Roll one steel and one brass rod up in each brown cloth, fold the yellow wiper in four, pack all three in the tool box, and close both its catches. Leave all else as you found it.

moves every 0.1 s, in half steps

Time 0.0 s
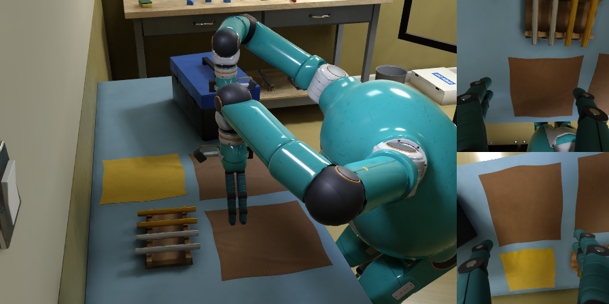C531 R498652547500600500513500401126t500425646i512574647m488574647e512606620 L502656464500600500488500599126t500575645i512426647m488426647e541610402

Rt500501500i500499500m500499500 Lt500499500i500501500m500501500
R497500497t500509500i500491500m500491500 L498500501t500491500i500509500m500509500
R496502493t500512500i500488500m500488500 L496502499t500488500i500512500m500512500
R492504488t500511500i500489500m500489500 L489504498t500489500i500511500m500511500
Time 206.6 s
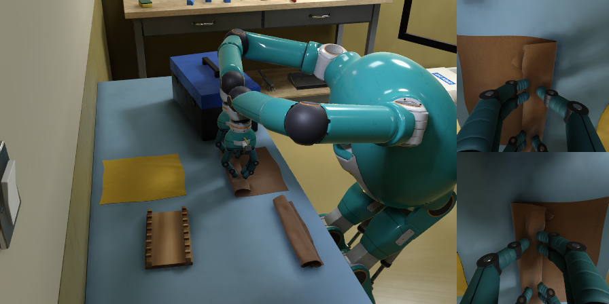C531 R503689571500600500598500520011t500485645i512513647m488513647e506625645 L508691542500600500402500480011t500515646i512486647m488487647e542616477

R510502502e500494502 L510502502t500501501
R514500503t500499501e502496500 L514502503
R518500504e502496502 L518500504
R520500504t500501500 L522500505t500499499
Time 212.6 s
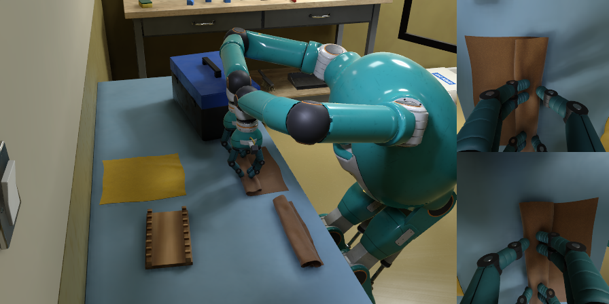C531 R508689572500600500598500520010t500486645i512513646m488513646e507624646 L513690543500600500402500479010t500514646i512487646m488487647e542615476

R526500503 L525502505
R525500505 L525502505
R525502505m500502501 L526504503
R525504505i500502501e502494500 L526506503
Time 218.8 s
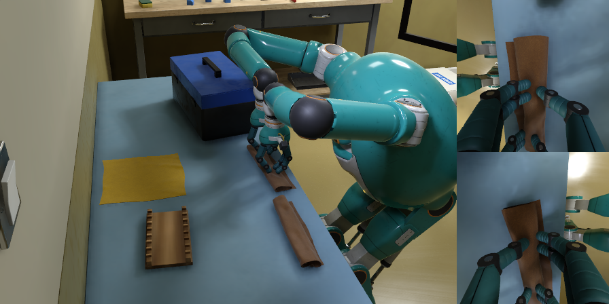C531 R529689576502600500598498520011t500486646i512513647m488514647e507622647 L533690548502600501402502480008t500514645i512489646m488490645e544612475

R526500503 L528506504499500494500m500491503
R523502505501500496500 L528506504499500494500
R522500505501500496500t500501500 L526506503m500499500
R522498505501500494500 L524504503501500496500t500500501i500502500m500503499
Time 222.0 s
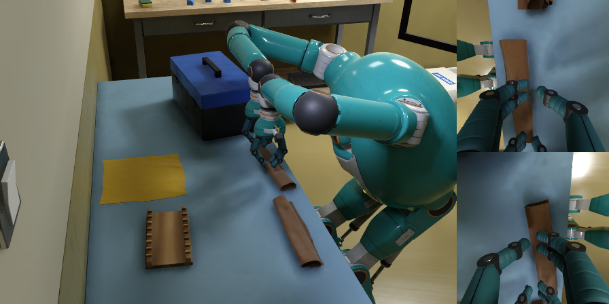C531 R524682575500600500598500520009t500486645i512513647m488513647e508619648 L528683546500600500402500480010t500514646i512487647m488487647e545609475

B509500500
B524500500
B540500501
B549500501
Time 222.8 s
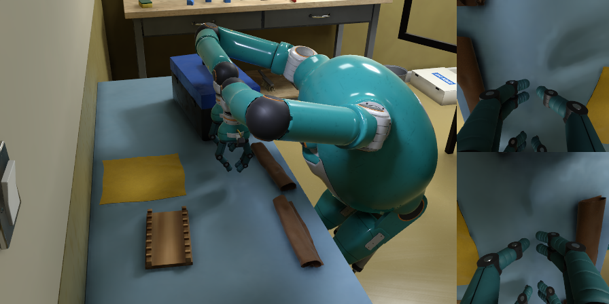C531 R497682569501600500598499520009t500486645i512513647m488513647e482619642 L502684540501600500402501479010t500514646i512487647m488487647e520609469

hold
R506498501
hold
hold
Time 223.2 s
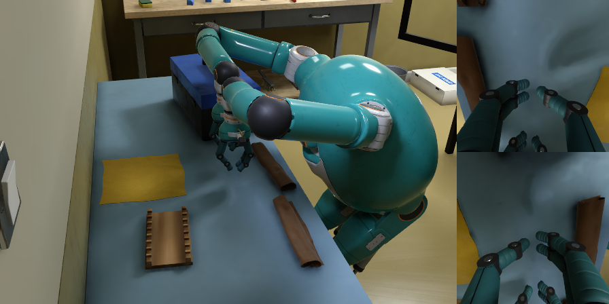C531 R499682569500600500598500520009t500486645i512513647m488513647e483619642 L503683541500600500402500479010t500514646i512487647m488487647e520609469

hold
hold
R491496504t500497501i500503500m500503500 L492496498t500502500i500498500m500498500
R478492508t500489501i500511500m500511500 L478492497t500510500i500490500m500490500
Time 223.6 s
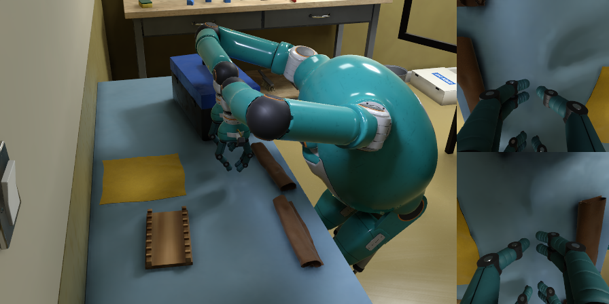C531 R498682569500600500598500520010t500486645i512513647m488513647e483619643 L503683541500600500402500479011t500514646i512487647m488487647e520609469

R463486512t500485500i500515500m500515500 L464484496t500515500i500485500m500485500
R451480518 L450478495500502500500
R436476523502502500500 L436472492i500493500
R426474523 L424472490
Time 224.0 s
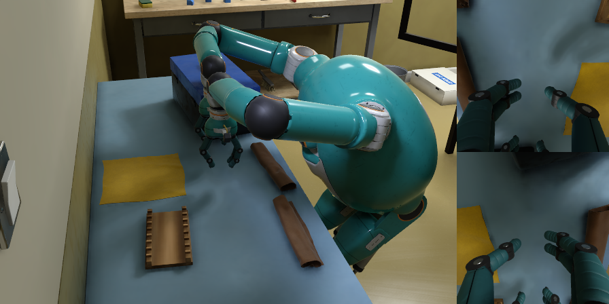C531 R487678573501600500598499520038t500472645i512527647m488527647e484618648 L492679539500600500402500480039t500529646i512473647m488473647e520609470

R417478513 L419480489
R414486500e498498491 L415488486
R412494489e492502478 L416494484
R411496485e490504469 L414498481
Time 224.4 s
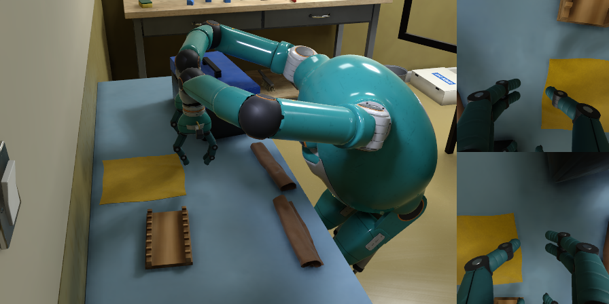C531 R469674573501600500598499519040t500471645i512528647m488528647e484619646 L474675536501600500402501480040t500529646i512472647m488472647e516611474

R414500483e490504463 L414498483
R412498483 L414496483
R412496483 L416496484
R416498484 L417498484
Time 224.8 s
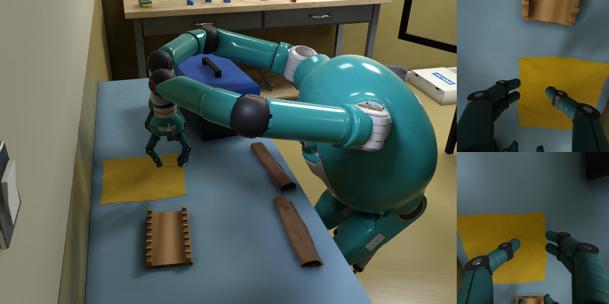C531 R450674570501600500598499519040t500471645i512528647m488528647e481620637 L456675533501600500402501480040t500529646i512472647m488472647e511614482

R421500485 L423498485
R431502487 L431500487
R445506490 L445506490
R459510491 L457510491
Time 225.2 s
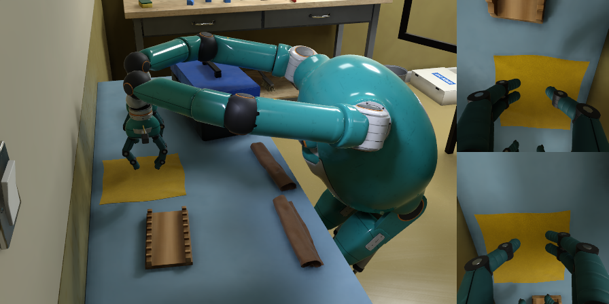C531 R435674567501600500598499519040t500471645i512528647m488528647e480623626 L441675530501600500402501480040t500529646i512472647m488472647e507619494

R471510494 L471510494
R480508496 L480508496500500502500
hold
R498502500
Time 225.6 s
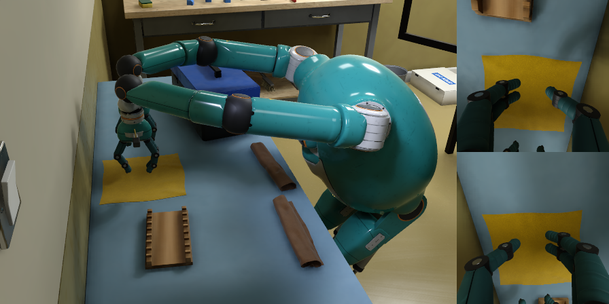C531 R431676566501600500598499520040t500471645i512528647m488528647e479624622 L437677529501600500402500480040t500529646i512472647m488472647e505621499

hold
hold
R500508498 L500508500
R500518498 L500516500
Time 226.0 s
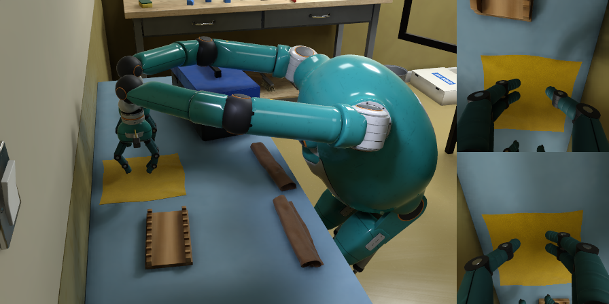C531 R431677566500600500598500519040t500471645i512528647m488528647e479625622 L437678529500600500402500480040t500529646i512472647m488472647e505621499

R500528498 L500528500
R502534498e499512506 L502534498
R503538497e499512504 L502538498
R502538498e498512502 L502538498
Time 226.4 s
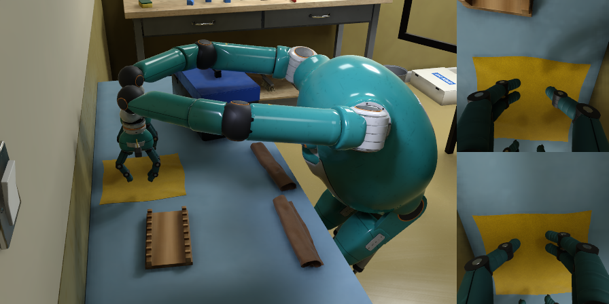C531 R431684565500600500598500519040t500471645i512528647m488528647e479627622 L437685528500600500402500480040t500529646i512472647m488472647e505625497

R502536498 L502536498
R502534498 L502534498
R502526498 L502524498
R500516498 L502516500
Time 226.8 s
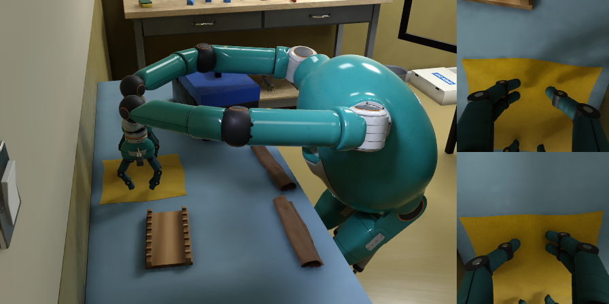C531 R431691565500600500598500519040t500471645i512528647m488528647e479630623 L438692528500600500402500480040t500529646i512472647m488472647e505627496

R500508500 L500508500
hold
hold
hold
R500504500 L500504500
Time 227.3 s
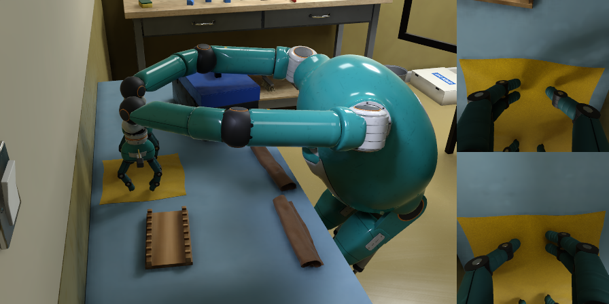C531 R431691565500600500598500519040t500471645i512528647m488528647e479631623 L438692528500600500402500480040t500529646i512472647m488472647e505628495

R500508500500500498500 L502508500500500498500
R502508500501500496500 L502510500501500496500
R502506500 L500508500
R500504500
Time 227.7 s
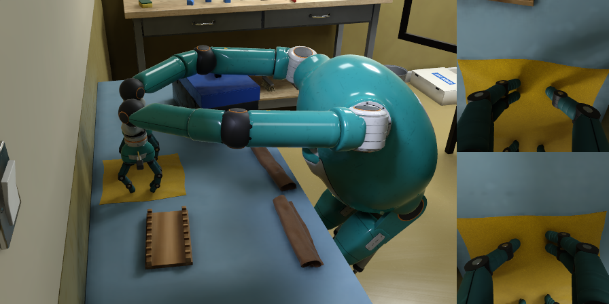C531 R432693565502600500598498519040t500471645i512528647m488528647e479632622 L438694528502600500402502480040t500529646i512472647m488472647e505629496

L500502500
hold
hold
Rt500500501 L500502500
Rm500501500 L500504500
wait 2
Rt500505500i500496500m500496500 Lt500495500i500505500m500505500
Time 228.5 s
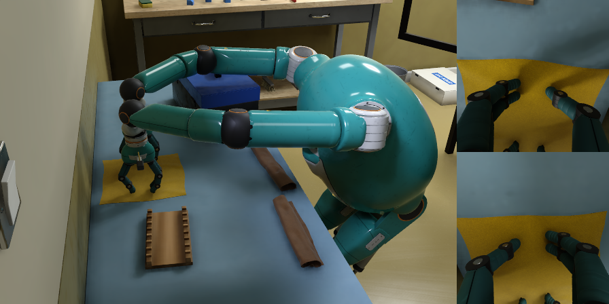C531 R432692565502600500598498519040t500471646i512528647m488528647e479632622 L438694528501600500402502480040t500529646i512473647m488472647e505629496

Rt500506500i500495500m500495500 Lt500494500
Ri500495500m500495500 Li500506500m500505500
Rt500506500i500495500m500495500 Lt500494500i500506500m500506500
Rt500506500i500495500m500495500 Lt500494500i500506500m500506500
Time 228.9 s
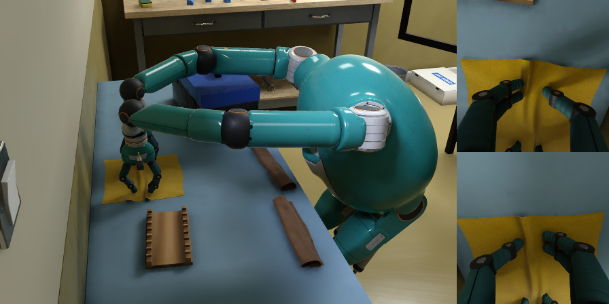C531 R431692565501600500598499519028t500477646i512522647m488523647e479632622 L438694528501600500402501480027t500523646i512479647m488478647e505629496

Rt500506500i500495500m500495500 Lt500494500i500506500m500506500
Rt500506500i500495500m500495500 Lt500494500i500506500m500506500
Rt500506500i500495500m500495500 Lt500494500i500506500m500506500
Rt500506500i500495500m500495500 Lt500494500i500506500m500506500
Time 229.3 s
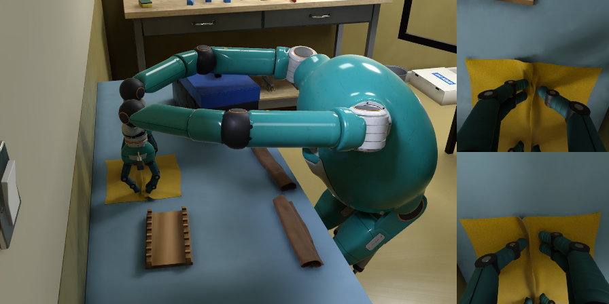C531 R431692565501600500598499519017t500483646i512516647m488517647e479632622 L438694528501600500402502480014t500516646i512486647m488485647e505629496

Rt500506500i500495500m500495500 Lt500494500i500506500m500506500
Rt500506500i500495500m500495500 Lt500494500i500506500m500506500
Rt500506500i500495500m500495500 Lt500494500i500506500m500506500
Rt500507499i500494500m500495500 Lt500494500i500506500m500506500
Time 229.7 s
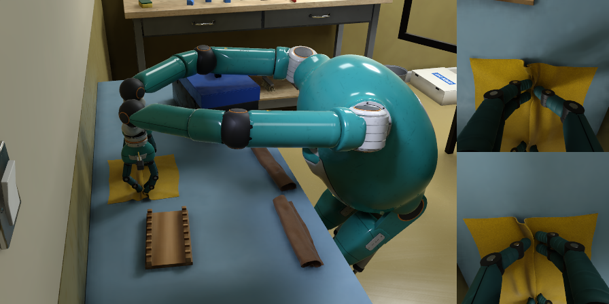C531 R431692565501600500598499519005t500489646i512511647m488511647e479632622 L438694528502600500402502480002t500510646i512492647m488490647e505629496

Rt500507499i500494500m500495500 Lt500494500i500506500m500506500
Rt500506500i500494500m500494500 Lt500495499i500507499m500507499
Rt500506500i500494500m500494500 Lt500498499i500507499m500507499
Rt500502499i500493499m500494499 Lt500493497i500506498m500504499
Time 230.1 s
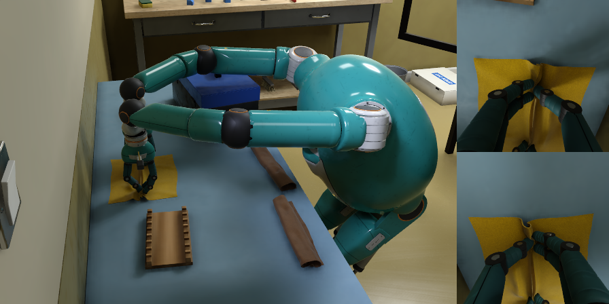C531 R432692565502600500598498519000t500493647i512508648m488508648e479632622 L438694528501600500402501480000t500510647i512495648m488496647e505629496

Ri500492499m500493499 Lt500484493i500511495m500509496
Rt500508496i500494497m500495497 Lt500476488i500517491m500514492
Rt500517492i500489494m500490495 Lt500474486i500519490m500516491
Rt500524488i500484491m500485492
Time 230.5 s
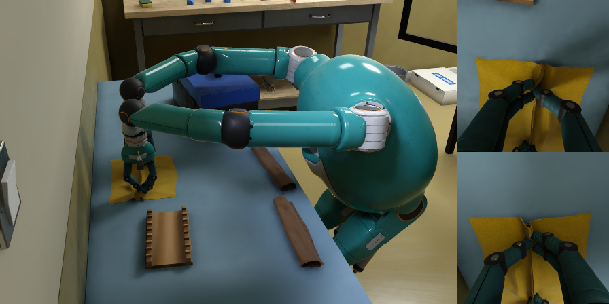C531 R432692565502600500598498519000t500492647i512505647m488506647e479632622 L438694528501600501402501480000t500508647i512495648m488496646e505629496

Rt500526486i500482490m500482491
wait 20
R500504502 L500504498
R500500502 L500500498
R500494502 L500492498
R500486502 L500486498
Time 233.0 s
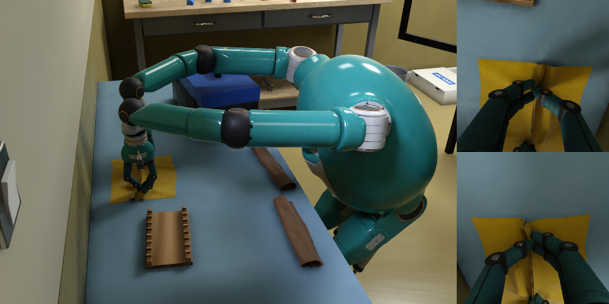C531 R432692565502600500598498520000t500493646i512505647m488506647e479632622 L438693528502600500402502480000t500507647i512495648m488496646e505629496

R500478502502500502500 L500478498500500502500
R500474502 L502474498
R502472502500500502500 L502470498
R502470502 L500470498
